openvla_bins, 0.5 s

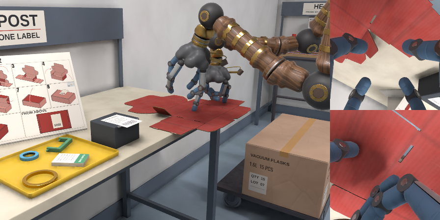R 226 -31 1483, 3 94 34, -75 24 -61, 174, tips 0 -66 177, -25 0 112, -4 128 169, 17 0 147. L 60 -85 1209, -32 78 54, 64 59 -49, 80, tips 0 50 179, 50 0 179, 0 -50 179, -50 0 179. Base. Camera 1264, 0 -96 -29

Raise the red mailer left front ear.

128 128 128 128 128 128 208 128 128 128 128 128 128 128 128 128 128 128 128 166 150 106 151 120 150 105 128 128 128 128 128 128 128 128 128 128 128 128 128 128 128
